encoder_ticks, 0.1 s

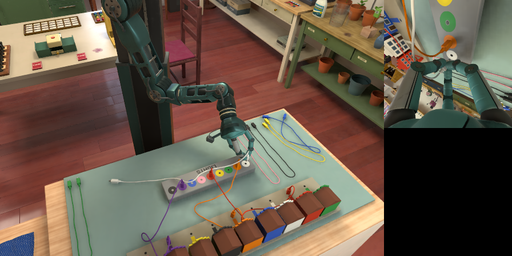R joints -70 13 96 -52 -73 -90, 352 432 927, 35 43 -83, -93 23 -27, 4, tips 0 -13 152, 3 1 150, -12 7 152. Torso joints 736. Base. Camera 1017 253 1708, -72 -1 -70, -2 100 0
1249,2199,3141,1456,1213,1023,4,0,-13,152,3,1,150,-12,7,152,736,0,0,2048

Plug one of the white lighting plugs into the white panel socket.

1252,2210,3122,1464,1203,1007,0,0,-4,148,-2,-2,146,-3,-2,146,736,0,0,2048
